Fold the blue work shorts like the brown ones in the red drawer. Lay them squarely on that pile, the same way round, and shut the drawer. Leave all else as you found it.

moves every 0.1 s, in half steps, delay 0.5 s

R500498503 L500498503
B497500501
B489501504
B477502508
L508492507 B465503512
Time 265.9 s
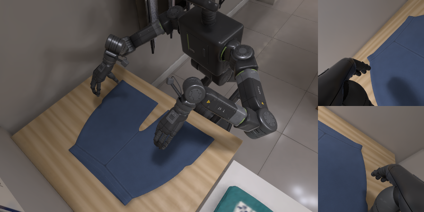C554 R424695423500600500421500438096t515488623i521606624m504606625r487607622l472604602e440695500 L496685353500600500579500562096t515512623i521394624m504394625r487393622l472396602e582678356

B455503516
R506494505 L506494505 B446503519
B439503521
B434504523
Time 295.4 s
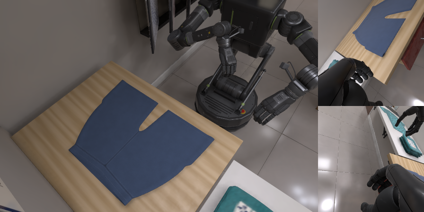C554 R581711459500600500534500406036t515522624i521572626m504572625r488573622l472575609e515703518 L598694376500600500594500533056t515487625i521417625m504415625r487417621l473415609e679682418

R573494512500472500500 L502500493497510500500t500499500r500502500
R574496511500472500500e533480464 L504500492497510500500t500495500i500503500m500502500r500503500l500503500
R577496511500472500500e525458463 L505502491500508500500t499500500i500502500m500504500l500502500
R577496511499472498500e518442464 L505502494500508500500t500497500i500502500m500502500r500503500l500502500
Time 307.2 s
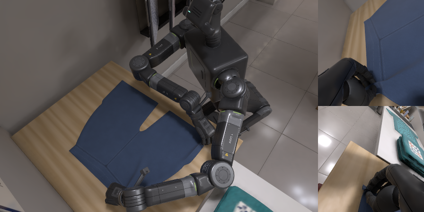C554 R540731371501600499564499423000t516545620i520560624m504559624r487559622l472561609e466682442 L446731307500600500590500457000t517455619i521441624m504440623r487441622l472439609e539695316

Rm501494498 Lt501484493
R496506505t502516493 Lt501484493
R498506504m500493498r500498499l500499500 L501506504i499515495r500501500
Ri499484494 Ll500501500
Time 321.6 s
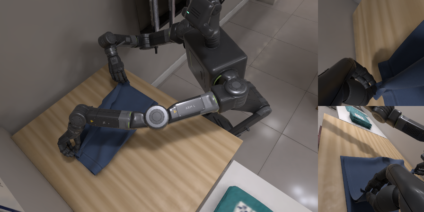C554 R439715454519597485523480405000t515545621i521558626m504556625r487553622l473553609e468713532 L390722353509587452597483486000t517454621i520441626m503446624r488450622l473448609e486677368

Le498498507
hold
hold
hold
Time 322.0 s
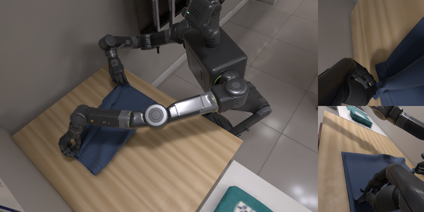C554 R438719455518597484523480405000t515545621i521558626m504556625r487553622l473553609e469714533 L389724354508587451597482486000t517454621i520441626m503446624r488450622l473448609e486678369

hold
hold
L507498500
L508498497
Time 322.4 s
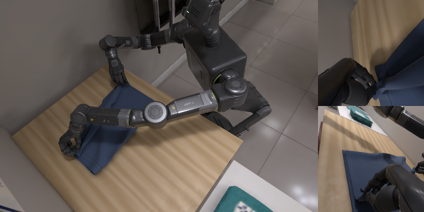C554 R438720456518597484523480405000t515545621i521558626m504556625r487553622l473553609e469715533 L389724355509586450598483487000t517454621i520441626m503446624r488450622l473448609e486677369

hold
hold
R503498500
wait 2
R503498500
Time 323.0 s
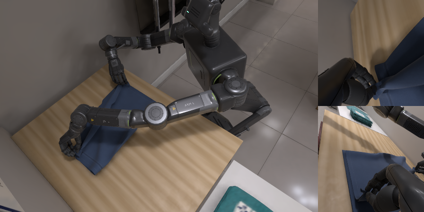C554 R438720456518597484523480405000t515545621i521558626m504556625r487553622l473553609e469715533 L389724355508586450598483487000t517454621i520441626m503446624r488450622l473448609e486677368

hold
Re502516483
Re505532464
Re507544447
Re505542441
Re506538442
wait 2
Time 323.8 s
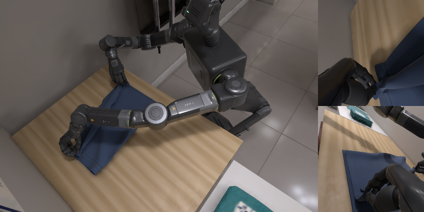C554 R438720456518597484523480405000t515545621i521558626m504556625r487553622l473553609e470718530 L389724355509586450598483487000t517454621i520441626m503446624r488450622l473448609e486677368

hold
R500500503 L503500500
R498506504 L501502502
R496510505e502494519 L500506503
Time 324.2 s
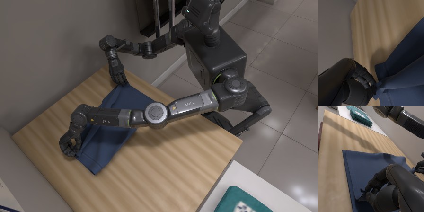C554 R438720456519597484523480405000t515545621i521558626m504556625r487553622l473553609e471725520 L389724354509586450598483487000t517454621i520441626m503446624r488450622l473448609e486677368

R496514508e502492526 L501506504
R493516510e502490526 L501506504
R493516510e504492522 L500506503
R495514509e503490520 L500506503
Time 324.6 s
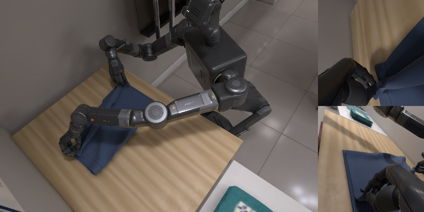C554 R438721457518597484523480405000t515545621i521558626m504556625r487553622l473553609e471725520 L389724355509586450598483487000t517454621i520441626m503446624r488450622l473448609e486677369

R496512508e502490519 L500506503
R496508505e501490517 L501504502
R498504504r502494498e499490516
R500500503 L504500499
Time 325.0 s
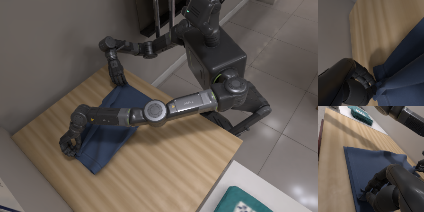C554 R436724458519597484523480405000t515545621i521558626m504556625r487554622l473553609e471724524 L388726356509586450598483487000t517454621i520441626m503446624r488450622l473448609e486677371

hold
hold
hold
L504496499
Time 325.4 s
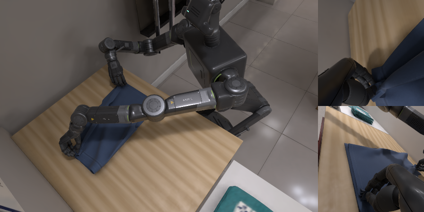C554 R435727460519597484523480405000t515545621i521558626m504556625r487554622l473553609e472721528 L387727356509586450598483487000t517454621i520441626m503446624r488450622l473448609e484676377

R504496499t503513494i499487495m501495497r500498498l500502500 L504494499t501487494i501515494m501503498r500498500l500498500
R503488498t501496500i500499498m500503499r499507499l499508500 L506486501t499504500i501503498m501495500r500490500l500494500
R502478496t501490502i500500499m500503500 L507478500t498509503i501501499m501496501r500493500l500495500
R501466492t501483503i500507500m500508501r500508499l500508500e485478504 L510466500t497517503i500495499m500490501r500492499l500488500
R503460488500502500500t501487503i500506501m500504501r500505500e481470512 L512460503t498513503i500496500m500495501r500496500l500493500
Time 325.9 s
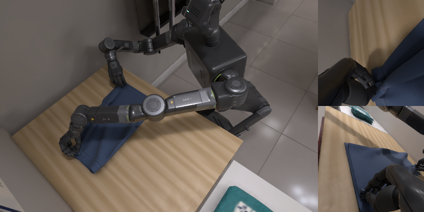C554 R435727460519597484523480405000t514545621i521558626m504556625r488553622l473553609e472721529 L387728356509586450598483487000t517454621i520441626m503446624r488450622l473448609e484676377

R503458488497504502500t500489501i500509500m500508500r500509501l500508500e485474509 L517456502502498503500t499512500i500492500m500492500r500491500l500493500e511488449
R503462485495506504500t500498500i500502500m500502500r500504501l500504500 L520460503508494507500t500502500i500498500m500499500r500496501
R506464478495508504500t500495500i500506500m500507500r500507500l500508500 L523460500512492509500t500505500i500494500m500494500r500492500l500492500
R508466474494510505500t500498500i500502500m500502500r500503500l500503500 L527462499512492509500t500501500i500498500m500498500r500497500l500495500
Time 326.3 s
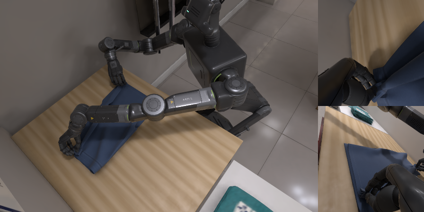C554 R435724460519597484523480405005t515539622i521558624m504559625r487559621l472561609e471719529 L387725356509586450598483487003t516460623i521442625m504442625r488442621l473443609e485675375

R510468470494510505500t500493500i500507500m500507500r500507500l500508500 L532464498512492509500t500507500i500492500m500492500r500492500l500491500
R510472467494512505500t500498500i500502500m500502500r500502500l500502500 L536466500512490509500t500502500i500498500m500498500r500498500l500498500
R512474466494510505500t500495500i500505500m500505500r500505500l500505500 L537470499510492507500t500506500i500494500m500494500r500494500l500495500
R511480469495508504500 L536476500508494507500m500497500
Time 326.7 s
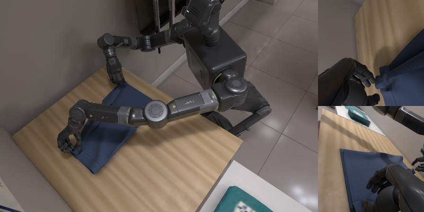C554 R435718458517597482521479404024t515527624i521566625m504566625r487566622l472567609e469716530 L389718357507587452598485488023t515473624i521435625m504435625r487435621l472435609e487674366

R508484474495506504500 L529482498506494505500r500497500
R507490480497504502500 L523488500505496504500i500499500
R504494489
L506496501
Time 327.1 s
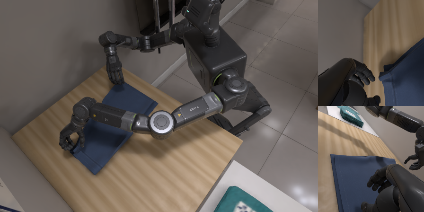C554 R436712452513597478515476404034t515522624i521571625m504572625r487572622l472574609e468716528 L395711357504591459599492493033t515477624i521429625m504429625r487429622l472426609e492673353

hold
hold
hold
hold
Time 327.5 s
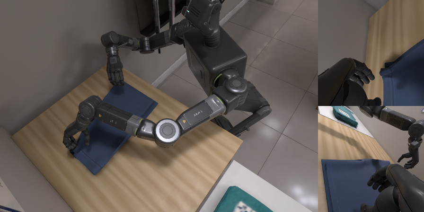C554 R437709446509596474511473404040t515520624i521574625m504574625r487575622l472577609e467717526 L401708357502593464600497497039t514480624i521426625m504426625r487425622l472424609e496674345

R503498498 L502498499
R505498496
hold
L502498499
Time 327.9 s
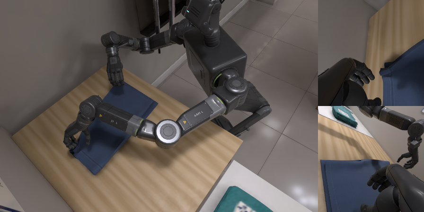C554 R437709446509596474511473404040t515520624i521574625m504574625r487575622l472577609e467717526 L401708358502593464600496497039t514480624i521426625m504426625r487425622l472424609e496674346

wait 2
R501496494501504502500 L508498491506500505500t501498500r500502500l500502500
R499494488501508502500t500499500 L515500483513500513500t501493499i500503500m500502500r500504500l500504500
R497492480501512502500 L517504477515500516500t500496500i500504500m500504500e535518453
R496490475501514502500 L513508477517500515500t500494499i500503500m500502500r500504500l500504500e532518460
R495488474500514503500 L508510481517500515500t500501500m500502500r500502500l500502500
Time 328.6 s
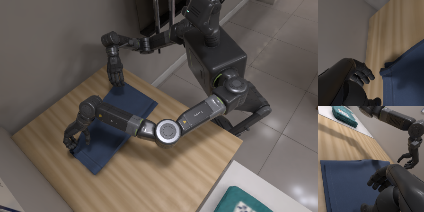C554 R437709445509596474511473404040t515520624i521574625m504574625r487575622l472577609e467717526 L400708357502593464600496497039t514480624i521426625m504426625r487425622l472424609e496674346

R495490474500516503500i500501500m500501500r500501500l500501500 L505514484517502515500t500497500i500504500m500505500r500504500l500504500
R495492474501516502500 L502518486517502515500
R495490474501516502500t500499500 L501520484517502515500i500504500m500505500r500504500l500504500
R494490476500514503500 L499522486515500516500t500497500i500504500m500503500
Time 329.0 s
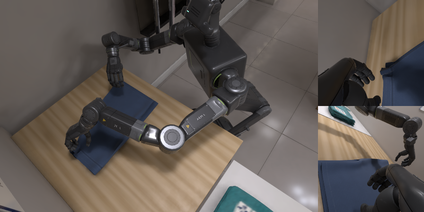C554 R437708443507596474505474404041t515519624i521574625m504574625r487575622l472577609e466716524 L402708355495596471600505496032t515476624i521429625m504429625r487429622l472427609e502677338

R496492478501516504500 L497526487515500516500t500495499r500504500l500504500
R496492478502516503500 L496526488517500515500t501486496i500507498m500504498
R496490478501516502500i500501500m500501500l500501500 L494528489517502515500t500498500i500503500m500505500r500504500l500505500
R497492480500514503500 L493528488515502516500t500501502i500503501r500504500
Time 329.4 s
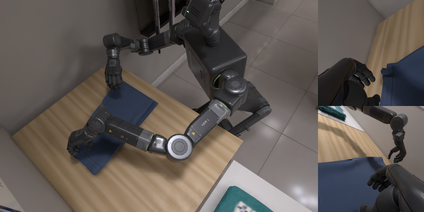C554 R435707438503597474495475403042t515519624i521575625m504575625r487576622l472577609e464716522 L402712352485597482599515497025t515473624i521433625m504433625r487433621l472431609e507683333

R497492482500516503500t500499500r500501500 L491534492511500514500t499504502m500503501r500505500l500505500
R497492482501516502500 L482540496507500510500t500499501i500504500m500505500r500505500l500506500
R498492484501516502500 L475546504502500506500t500496500i500506500m500505500r500505500l500506500
R499494486501514504500 L474534512t500496500i500506500m500505500r500505500l501506500
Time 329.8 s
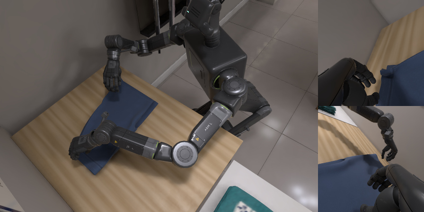C554 R433705433499597475485475404042t515518624i521575625m504575625r487576622l472578609e462715519 L401717350475596493597525499011t516464622i521438624m504437624r487437622l472435609e512689330

R499494488500516503500l500501500 L476516518t500495500i500505500m500505500r500505500
R499494488500516503500 L479498521501500502500t500496500i500506500m500505500r500505500l500506500
R500494490498516501500 L479498521t500495500i500506499m500505500r500505500l500505500
R500494490497514502500 L477500520t500495500i500507499m500505500r500505500
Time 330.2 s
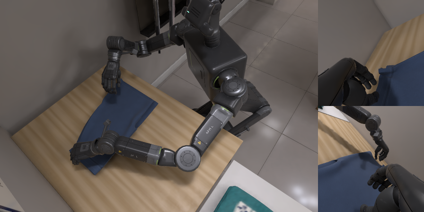C554 R432704430496597476477475406044t515518624i521576625m504576625r487576622l472578609e462715517 L398723348467594500594533500011t515467624i521440626m504442625r487442622l472441609e513694330

R500494490497514502500t500499500i500501500m500501500r500501500 L477498520t500495500m500504500
R500496490500516503500 L480498520t501493499
R501494489500516503500 L480498520t501492499
R500494487497516502500 L479498519i499501500m500502499
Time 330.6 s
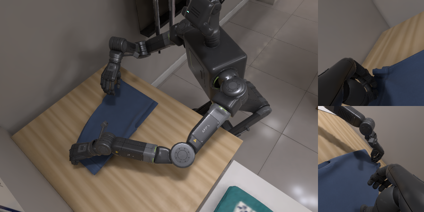C554 R431703426491597477466475409044t515517624i521576625m504576625r487577622l472579609e461715514 L392728352466594500594534500000t515462624i521447626m504449625r487449622l472448610e508696336

R499494488497514502500l500501500 L477496520t502483493i498508497m501505497
R500496490497514502500 L479494521t504473487i498515494m501508495
R501494492497516502500 L479494521t504469484i498518492m501510495e476484528
R501494492498516501500 L480494520
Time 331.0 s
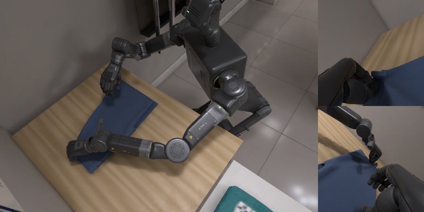C554 R431703424487596477457474414045t515517624i521577625m504577625r487577622l472579609e460715512 L388728356466594500594534500000t514460625i522450625m504452626r487453622l473451609e504695341

R501494492498516501500t500499500i500501500m500501500r500501500 L479490519t504474486i495515493m501509495
R500494490498516504500 L482488516
R501494489498516504500 L485480517t505477489i498514494m502508495
R501494492498514501500 L495474509t505476488i497515493
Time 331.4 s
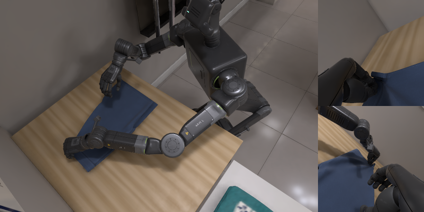C554 R430702422484596476450472418046t515517624i521577625m504577625r487578622l473580609e460716510 L383728359466594500594534500000t515456624i522450626m504452626r487453622l473451609e500694345

R502496493498514501500l500501500 L504466505t506475487m501509495
R502496493498516501500 L514458502t505482491i500511495m500506496r500497500l500498500
R501496492497516502500 L520450503t502495498i498504498m500501498r500496500l500496500
R501494492497516502500 L524450502500498497500t502511502i499493501m500493500r500493500l500491500
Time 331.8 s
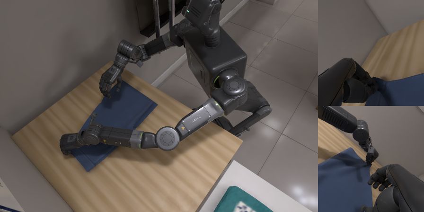C554 R430701420479595477440469426047t515516624i521578625m504578625r487578622l473580609e460716506 L379727363466594500594534500000t513453623i522451625m503452626r487453622l473451609e495690352

R502496493498516504500t500499500i500501500m500501500r500501500 L528454501500496493500t502507502i500498500m500497499r500496500l500495500
R502496493500514503500 L533458500500496493500t502512502i499494500m500493501r500493500l500495500
R502496496498514501500 L538462496501496492500t501506502i499498500m500498500r500497500
R502496496498516501500 L544462491501494492500t501508500i500493500m501493500r500493500l500494500
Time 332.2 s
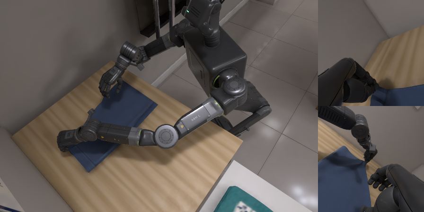C554 R430701419476595478433468433047t515516624i521578625m504578625r487578622l473581609e460716503 L379720364466594500594534500000t513451622i522451625m503451626r487452622l473450609e496688349

R502496496497516502500l500501500 L547464489501494492500t500502500i500498500m501498499r500498500l500498500
R502496496497516502500 L553468487500496493500t500506500i500494500m501493500r500493500l500493500
R502498499497514502500 L556472484501496492500t500502500i500499500m500498500r500498500l500498500e528484464
R503496498498514501500 L556478484501496492500t500507500i500494500m500494500r500493500l500493500
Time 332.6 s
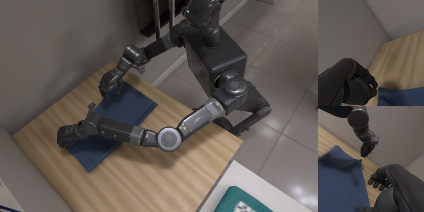C554 R429700417473594480427466441049t515515624i521578625m504579625r487579622l473581609e459717499 L385712364469595499595531502001t515461624i521445626m503445626r487445622l473443609e499685344

R503498500500512503500t500499500i500501500 L552482485500496493500t500501500i500499500m500499500r500499500l500499500
R502498499500510503500 L541490488500498493500t500506500i500493500m500494500r500494500l500494500
L530492490t500506500i500494500m500494500r500494500l500494500
R501498502500504500500 L518494497
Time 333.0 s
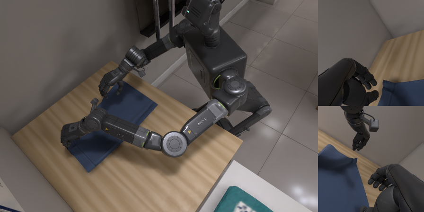C554 R429700417470593481422464449049t515515624i521578625m504579625r487579622l473582609e460717497 L393706362474596499596526506009t515465624i521441626m504441625r487441622l473439609e502683339

hold
hold
hold
hold
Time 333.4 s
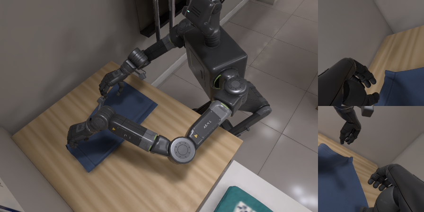C554 R429700416467593482419462456050t515515624i521579625m504579625r487579622l473582609e460717494 L403703359478598498597522508018t515470625i521437626m504436625r487436622l472434610e508681332

hold
hold
L500496503
hold
hold
